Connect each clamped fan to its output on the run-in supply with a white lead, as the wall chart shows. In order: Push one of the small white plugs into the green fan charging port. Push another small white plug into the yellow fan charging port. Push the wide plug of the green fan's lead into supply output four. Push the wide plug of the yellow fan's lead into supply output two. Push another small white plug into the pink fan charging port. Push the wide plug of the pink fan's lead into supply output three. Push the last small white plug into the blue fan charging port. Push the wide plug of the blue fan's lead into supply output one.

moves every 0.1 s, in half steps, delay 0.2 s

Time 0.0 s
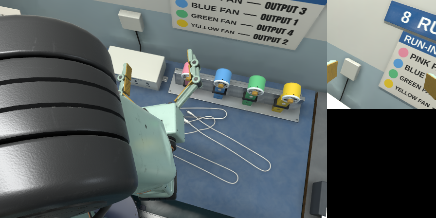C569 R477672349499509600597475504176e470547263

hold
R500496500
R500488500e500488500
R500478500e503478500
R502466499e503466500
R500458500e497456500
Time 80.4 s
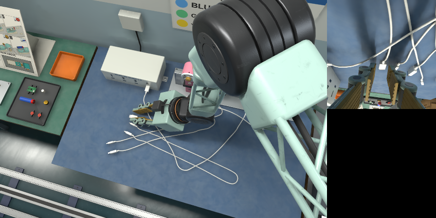C569 R448758337430569518475500403027e517583303

R501506502
R500506500
R500506500
R500506500500500500492
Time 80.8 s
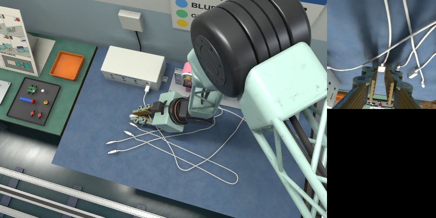C569 R448760337430569518475500403016e516584304

R500504500500500500492
R500504500502500499492
hold
hold
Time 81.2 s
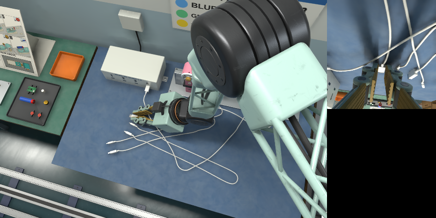C569 R448760337430569518475500403015e516585304

hold
hold
hold
R500492500499510498500
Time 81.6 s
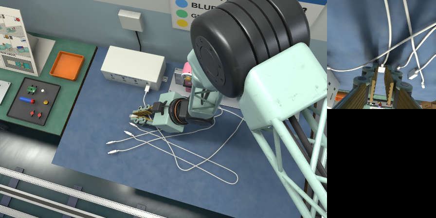C569 R448760337430569518475500403015e516585304

R498480501499520498500
R497468503502532499500
R497464503502538499500
R494466505502540499500
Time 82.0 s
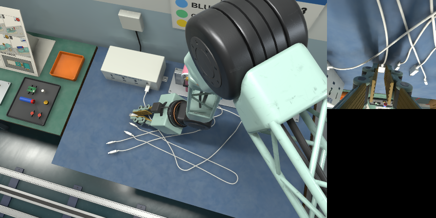C569 R448757337432569524466499406015e515583302

R489470509502540499500
R484476513503542497500
R481482515503542497500
R477488516503542497500
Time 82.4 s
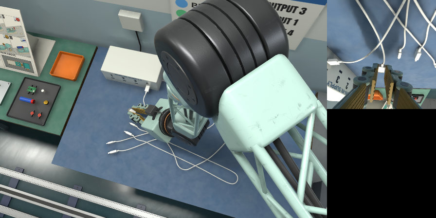C569 R446751338441569541442498419015e505576294

R472492520503542497500
R469496522503544497500
R466498525505544496500
R465502526503544495500
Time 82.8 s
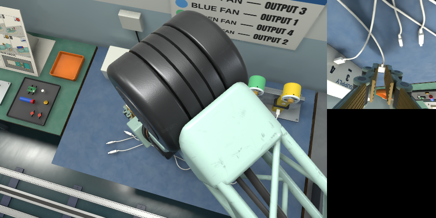C569 R442749342454569555422498437015e493573284

R465502523502544496500
R466502522503542497500
R468502521503540497500
R472502523503540497500
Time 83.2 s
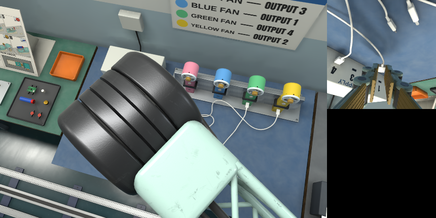C569 R435749348473570566407499462015e480575273

R475502526503540497500
R480504526503540497500
R486508530503540500500
R491508530503540500500
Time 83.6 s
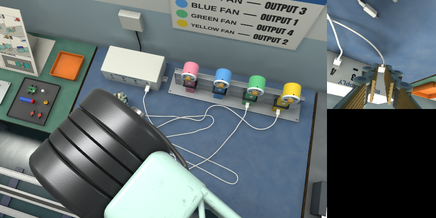C569 R430750353493570571401500489015e471581265

R498510532502540499500
R501508530502534499500
R503508523503526500500
R501504514
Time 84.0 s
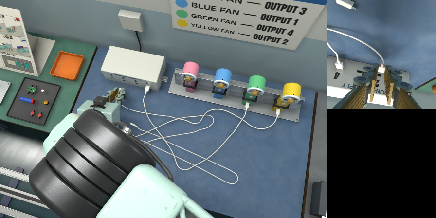C569 R429752359514570570402501518015e466591262

R501502504503504500500
hold
hold
R500500510
